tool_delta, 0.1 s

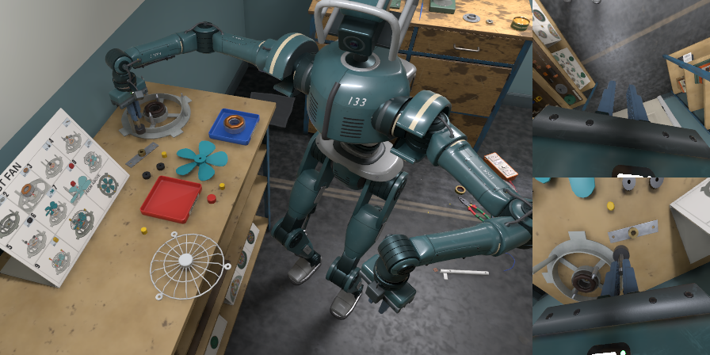R -449 923 1093, 0 100 0, -59 0 -81, 7. L 237 916 426, 0 100 0, 59 0 -81, 20. Base. Camera 1065, -1 75 66, 100 2 0

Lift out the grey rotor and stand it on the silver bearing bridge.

R519531515500500500493 L500500500 B500500500
